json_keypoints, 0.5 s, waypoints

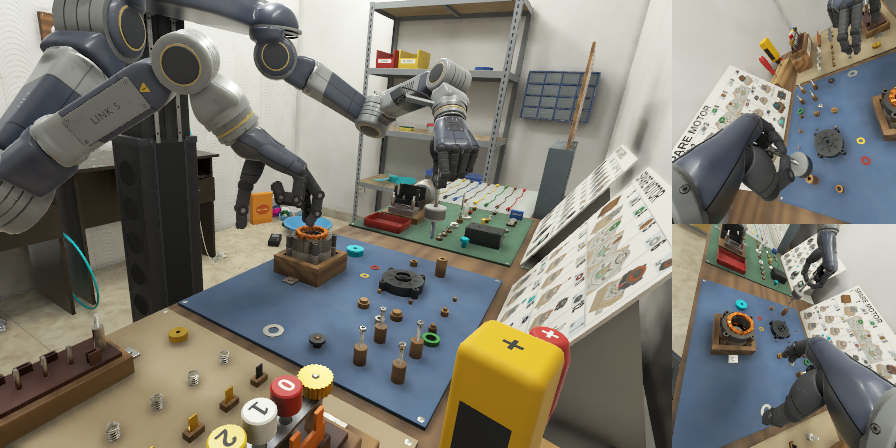R 407 -162 154, 0 0 -100, 58 81 0, 86, tips 15 -4 124, 23 97 126, 7 97 125, -10 40 66, -22 39 60. L 564 121 178, 3 -5 -100, -49 87 -6, 0, tips 18 -36 106, 19 -54 108, 6 -44 63, -9 -41 57, -21 -41 51. Base. Camera 764 -585 332, -49 82 -32, 85 53 6
{"right": {"points": [407.6, -161.5, 273.7, 376.6, -204.8, 153.7, 438.3, -118.2, 153.7], "thumb": [15.1, -3.9, 124.2], "index": [23.4, 97.5, 125.7], "middle": [6.5, 97.4, 125.4], "ring": [-10.0, 40.0, 65.7], "little": [-21.6, 39.3, 59.7]}, "left": {"points": [560.4, 126.9, 297.8, 558.6, 129.4, 177.4, 568.4, 112.0, 178.6], "thumb": [17.9, -35.5, 106.1], "index": [18.8, -53.8, 108.4], "middle": [6.4, -43.6, 63.4], "ring": [-9.5, -40.7, 57.0], "little": [-21.4, -40.7, 51.4]}, "base": [0.0, 0.0, 0.000]}

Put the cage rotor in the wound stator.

{"right": {"points": [407.6, -161.3, 273.7, 376.7, -204.6, 153.6, 438.4, -118.0, 153.7], "thumb": [15.1, -4.7, 124.3], "index": [23.8, 98.2, 125.7], "middle": [6.5, 97.2, 125.4], "ring": [-10.0, 40.0, 65.9], "little": [-21.2, 39.3, 59.1]}, "left": {"points": [476.0, 70.9, 357.0, 475.3, 71.8, 236.6, 485.0, 54.4, 238.1], "thumb": [18.8, -43.5, 102.0], "index": [20.2, -46.2, 103.6], "middle": [6.4, -44.6, 62.7], "ring": [-10.2, -43.3, 55.3], "little": [-21.0, -40.7, 51.2]}, "base": [0.1, 0.1, 0.000]}
